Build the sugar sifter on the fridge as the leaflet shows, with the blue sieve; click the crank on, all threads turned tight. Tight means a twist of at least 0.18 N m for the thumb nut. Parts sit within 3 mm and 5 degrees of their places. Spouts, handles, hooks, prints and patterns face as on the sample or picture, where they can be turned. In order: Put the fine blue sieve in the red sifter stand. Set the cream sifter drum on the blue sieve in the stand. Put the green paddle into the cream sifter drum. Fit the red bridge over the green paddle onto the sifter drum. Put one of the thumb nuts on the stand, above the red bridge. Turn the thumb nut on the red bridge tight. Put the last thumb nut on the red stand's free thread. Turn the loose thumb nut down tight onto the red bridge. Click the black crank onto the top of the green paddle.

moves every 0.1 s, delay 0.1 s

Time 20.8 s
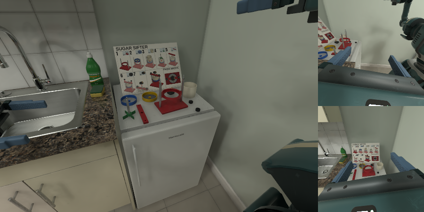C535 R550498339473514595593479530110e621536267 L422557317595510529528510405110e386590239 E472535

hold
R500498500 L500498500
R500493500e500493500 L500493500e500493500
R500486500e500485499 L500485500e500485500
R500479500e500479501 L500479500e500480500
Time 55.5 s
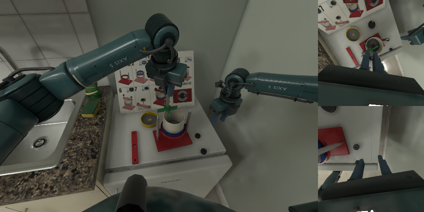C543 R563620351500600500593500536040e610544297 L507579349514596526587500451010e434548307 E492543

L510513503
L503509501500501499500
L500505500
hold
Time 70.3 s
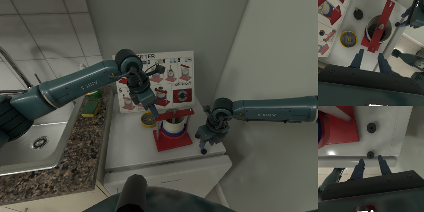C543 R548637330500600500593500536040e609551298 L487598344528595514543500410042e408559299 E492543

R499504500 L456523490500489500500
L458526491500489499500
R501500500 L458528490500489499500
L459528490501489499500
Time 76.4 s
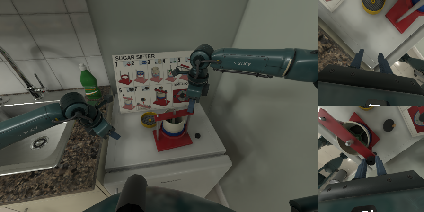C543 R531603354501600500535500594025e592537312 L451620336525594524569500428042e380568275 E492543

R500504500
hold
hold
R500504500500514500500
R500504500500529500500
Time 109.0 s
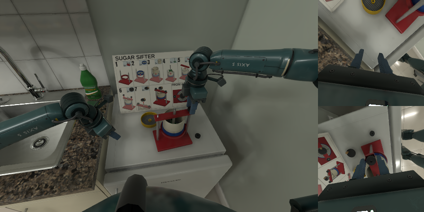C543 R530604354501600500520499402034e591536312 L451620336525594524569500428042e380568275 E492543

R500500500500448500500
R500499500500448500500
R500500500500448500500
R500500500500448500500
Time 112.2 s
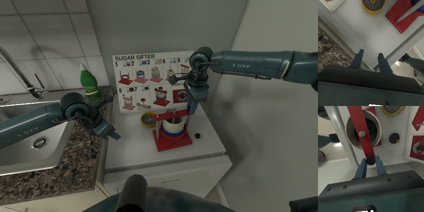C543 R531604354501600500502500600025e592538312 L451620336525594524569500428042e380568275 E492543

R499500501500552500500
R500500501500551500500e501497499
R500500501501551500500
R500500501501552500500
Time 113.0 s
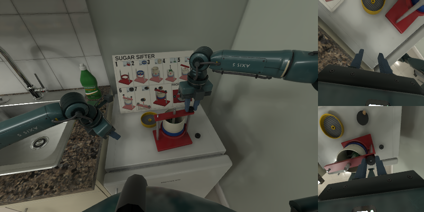C543 R531604354501600500600499498025e591537312 L451620336525594524569500428042e380568275 E492543

R500500501500551500500
R500500501500552500500
R500500501501552500500
R500500501501552500500e499495500
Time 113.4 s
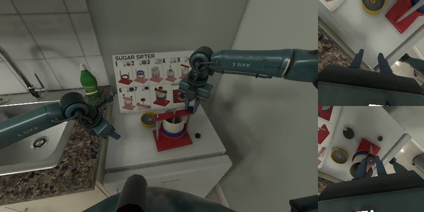C543 R531604354501600499570499428025e591537312 L451620336525594524569500428042e380568275 E492543

R500500501500549500500
R500500501500539500500
R500500501500529500490
R500500500500520500500
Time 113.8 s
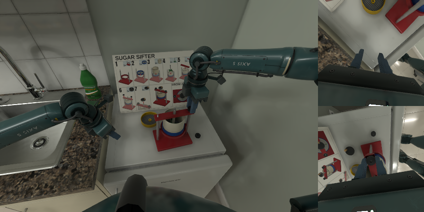C543 R531604354501600499512499401026e591535312 L451620336525594524569500428042e380568275 E492543

R499500500501515500500
R499500501501511500500
R500500501500508500500
R500500501500506500500
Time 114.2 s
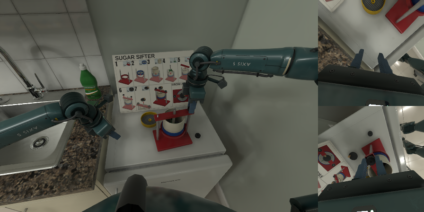C543 R531604354501600500493500400025e591535312 L451620336525594524569500428042e380568275 E492543

R500500501500505500500
hold
hold
R500500501500501501515
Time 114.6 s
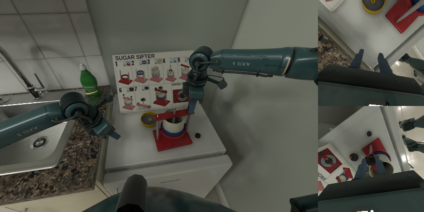C543 R531604354501600500488500401025e591535312 L451620336525594524569500428042e380568275 E492543

hold
hold
hold
hold
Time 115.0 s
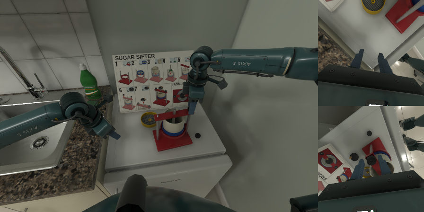C543 R531604354501600500487500401040e591535312 L451620336525594524569500428042e380568275 E492543

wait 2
R500497499
R500494499
R504493499500499500500
R509497499500498501500
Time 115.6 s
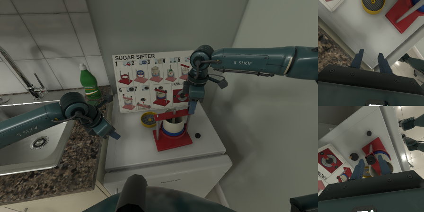C543 R531602354500600500487500401040e592535312 L451620336525594524569500428042e380568275 E492543

R517506498500497503500
R524515496500495504500
R528523496500494505500
R528530496500493506500
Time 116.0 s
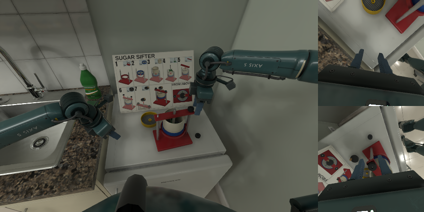C543 R539606353496600500493499400040e601538306 L451620336525594524569500428042e380568275 E492543

R523536497500493506500
R515539498500493506500
R506542500500493506500e503514497
R500542500501494506500
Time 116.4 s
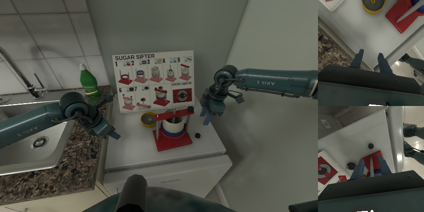C543 R548620351488599499502499400040e606544301 L451620336525594524569500428042e380568275 E492543

R498536500501496504500
R498529500500497503500
R498518500
R498509500
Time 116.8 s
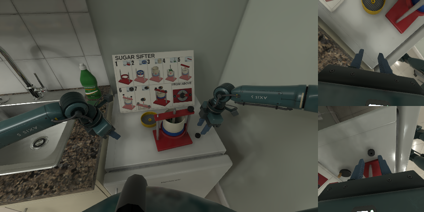C543 R547636351481598498510500400040e605550302 L451620336525594524569500428042e380568275 E492543

R499503500
R500501500
hold
hold
hold
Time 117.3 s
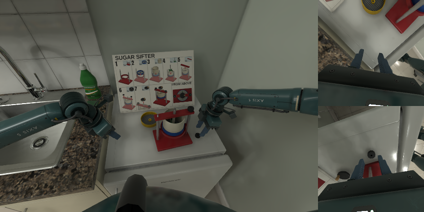C543 R547638351481598498510500401040e604552303 L451620336525594524569500428042e380568275 E492543

R500505500
R500510499
R499514498
R498515499501500500500
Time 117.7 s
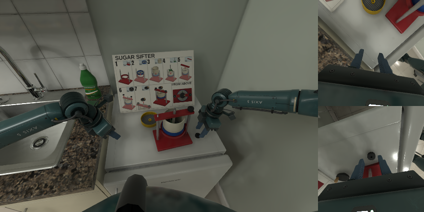C543 R547641351481598498510500401040e603553303 L451620336525594524569500428042e380568275 E492543

R498513500
R499509500500500499478
R499506500
R499504500500500500500
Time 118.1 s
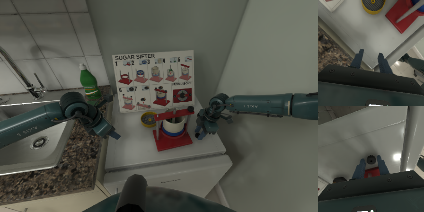C543 R546647350482598498510500401027e602555304 L451620336525594524569500428042e380568275 E492543

hold
hold
R500502500500500500492
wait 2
R500498500
R500493500
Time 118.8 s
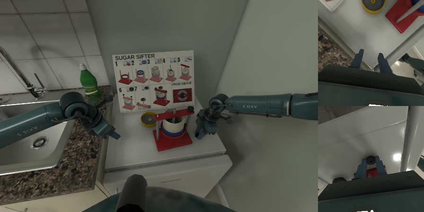C543 R546646350481598498510500401026e602555304 L451620336525594524569500428042e380568275 E492543

R501481500
R504470499
R507461499
R509455499
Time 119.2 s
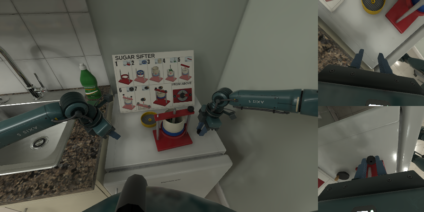C543 R547637350481598499510501401026e604552302 L451620336525594524569500428042e380568275 E492543

R510451499
R509450499e511480490
R505450499e507480492
R502451499e505483494
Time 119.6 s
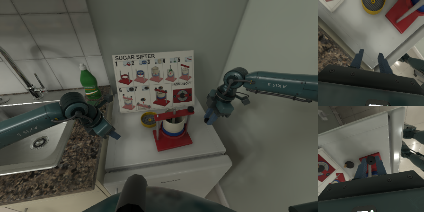C543 R551613350481598499510501401026e611542296 L451620336525594524569500428042e380568275 E492543

R498451499e502485497
R493453499e498486501
R485461499e494485505
R476472498e488487511
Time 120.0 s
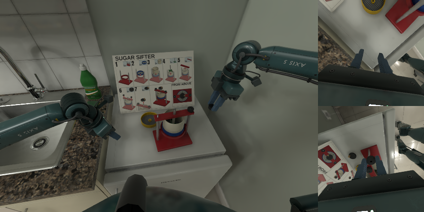C543 R548593350481598499510501400026e610535296 L451620336525594523569500428042e380568275 E492543

R464484497e482490517
R455493495e478495521
R451498495e472496524
R450501495e470495523
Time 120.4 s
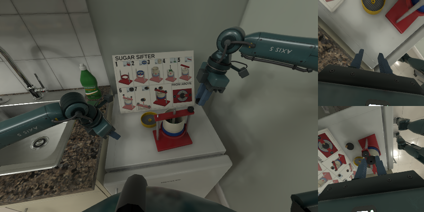C543 R532588348481598499510500401026e604533302 L451620336525594524569500428042e380568275 E492543

R450502495
R450503495
R452507495
R456510496
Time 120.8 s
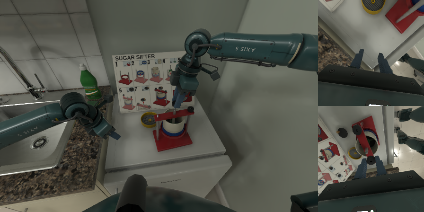C543 R508590346481598498510500400026e586531315 L451620336525594524569500428042e380568275 E492543

R467514497
R478515498
R489513499
R496509500
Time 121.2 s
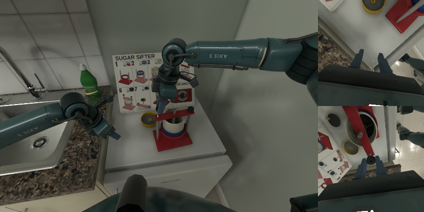C543 R497595345481598499510500400026e578533318 L451620336525594524569500428042e380568275 E492543

R500504500
hold
hold
R500500500
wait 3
R499503500
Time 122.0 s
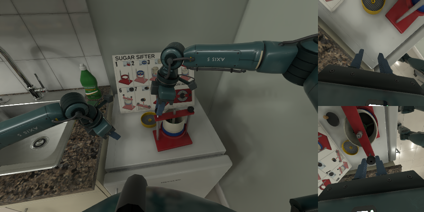C543 R497597345481598499510501400026e577534319 L451620336525594524569500428042e380568275 E492543

R499506501499500500500
R499508501
R499508501499500500500
R500508501
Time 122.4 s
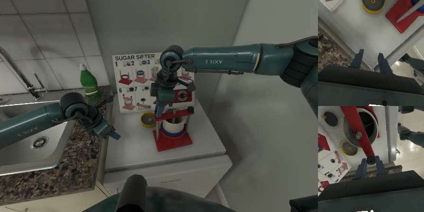C543 R496600345481598498510499401026e576535319 L451620336525594524569500428042e380568275 E492543

R500508501
R500506500
R500504500
R500502500
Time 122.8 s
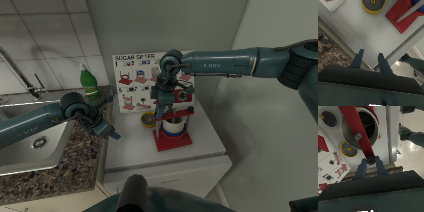C543 R496602346481598497510499401026e576537319 L451620336525594524569500428042e380568275 E492543

hold
hold
R500502500500500500516
hold
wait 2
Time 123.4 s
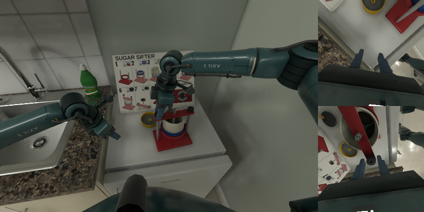C543 R496603346481598497510499400042e576537319 L451620336525594523569500428042e380568275 E492543

hold
hold
R500500500500500499500
R500500500501500496500
R500501500501500493500
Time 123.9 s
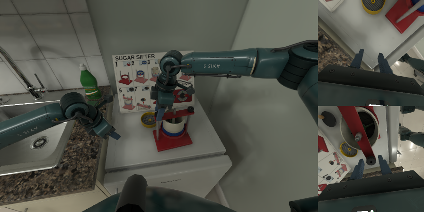C543 R496603346482598497510499400042e574537320 L451620336525594524569500428042e380568275 E492543

R499502500502500489500
R500501501502500489500
R500500501502500491500
R500501500501493494500
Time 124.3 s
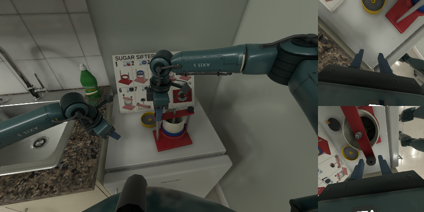C543 R496603346497600500510500401042e567534321 L451620336525594524569500428042e381568275 E492543

R500501500500479498500
R500500500500465500500
R500500500500455500500
R500500499500450500500e500500500
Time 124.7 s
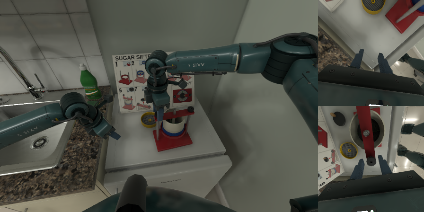C543 R496603346500600500547500412042e566535321 L451620336525594524569500428042e380568275 E492543

R500500500500448500500
R500500500500448500500
R500500500500448500500
R500500500501448500500
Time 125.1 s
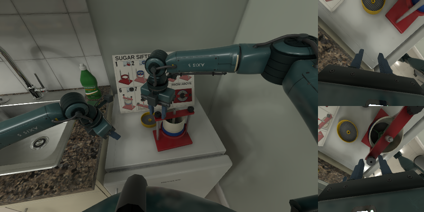C543 R496603346500600500592500461042e566535322 L451620336525594524569500428042e380568275 E492543

R500500500501448500500
R500500500500447499500
R500500500500448499500e499499500
R500500500500448500500
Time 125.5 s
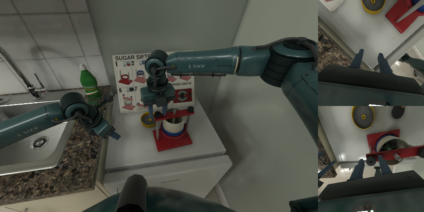C543 R496603346500600500592499538042e566537322 L451620336525594524569500428042e380568275 E492543

R500500500500447500500
R500500500500447500500
R500500500500448500500
R500500500500448500500
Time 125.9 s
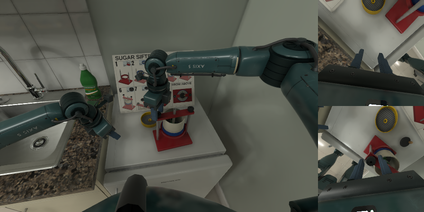C543 R496603346500600500528500596042e567537322 L451620336525594524569500428042e380568275 E492543

R500500500500448500500
R500500500500448499500e499498500
R500500500500447499500
R500500500500448500500
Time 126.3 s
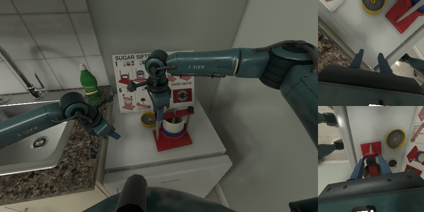C543 R496603346500600500460500592042e566538322 L451620336525594524569500428042e380568275 E492543

R500500500500448500500
R500500500500448500500
R500500500500448500500
R500500500500447499500
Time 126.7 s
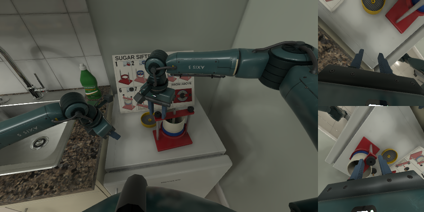C543 R496603346500600500404500526042e567539322 L451620336525594524569500428042e380568275 E492543

R500500500500447499500
R500500500500448500500e500499500
R500500500500448500500
R500500500500452500500
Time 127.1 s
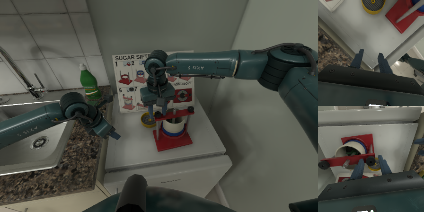C543 R496603346500600500414500449042e567539322 L451620336525594524569500428042e380568275 E492543

R500500500500461500500
R500500501500474500500
R500500500500488500500
hold
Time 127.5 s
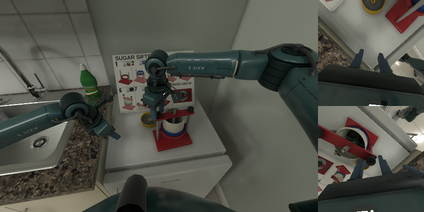C543 R496603346500600500448500415042e567540322 L451620336525594524569500428042e380568275 E492543

R500500500
hold
hold
R500500500500506500480
R500500500500514500500
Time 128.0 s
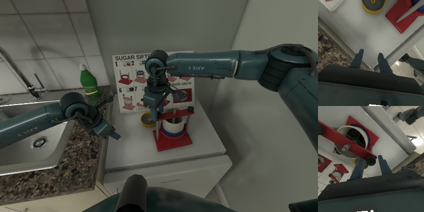C543 R496604346500600500447500415041e567540322 L451620336525594524569500428042e380568275 E492543

R500500500500529500500
R500500500500543500500
R500500500500550500500e499496500
R500500500500552500500
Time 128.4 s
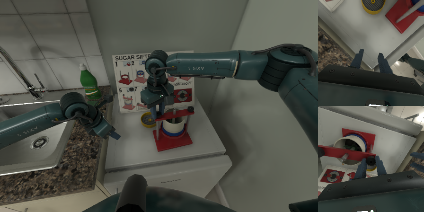C543 R496603346500600500409500458026e567539322 L451620336525594524569500428042e380568275 E492543

R500500500500551500500
R500500500500551500500
R500500500500551500500
R500500500500551501500
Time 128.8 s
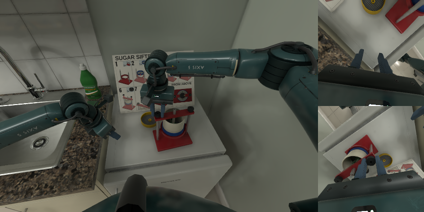C543 R496603346501600500406501534026e566539322 L451620336525594524569500428042e380568275 E492543

R500500500500552501500
R500500500500551500500e499496500
R499500500500551500500
R499500500500551500500
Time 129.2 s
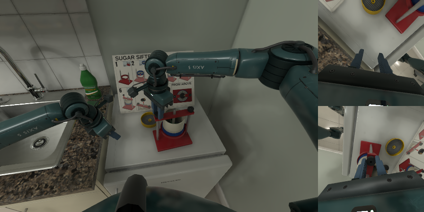C543 R496604346501600500457500590026e566538322 L451620336525594524569500428042e380568275 E492543

R499500500500552500500
R500500500500551501500
R499501500500551501500
R499501500500551500500
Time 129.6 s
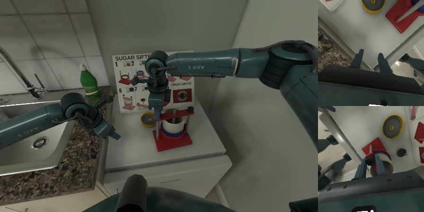C543 R496604346500600500532500595026e567538322 L451620336525594524569500428042e380568275 E492543

R499501500500551500500e498495500
R500501500500551500500
R500501500500552500500
R500501500500552500500
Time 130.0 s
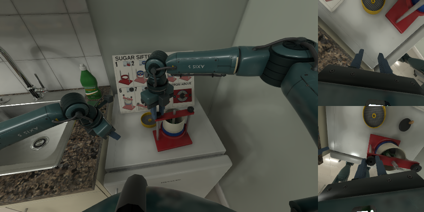C543 R496604346500600500590500544026e566536322 L451620336525594524569500428042e380568275 E492543

R500501501500551500500
R500501501500551500500
R500501501500551500500
R500501501500551500500
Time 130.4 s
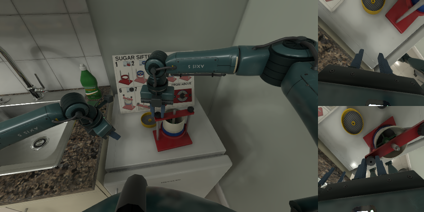C543 R496604346501600500595499469026e566536322 L451620336525594524569500428042e380568275 E492543

R500501500500551500500
R500501500500552500500e500494499
R500501500500551500500
R500501500500550500500
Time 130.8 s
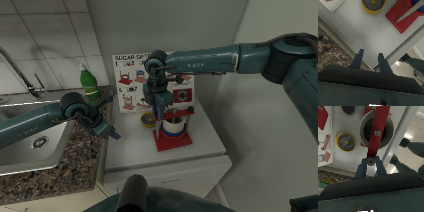C543 R496603346500600500554499416026e566534322 L451620336525594524569500428042e380568275 E492543

R500501500500543500500
R500501500501533500500
R500501500501518500500
R500501500500506500500
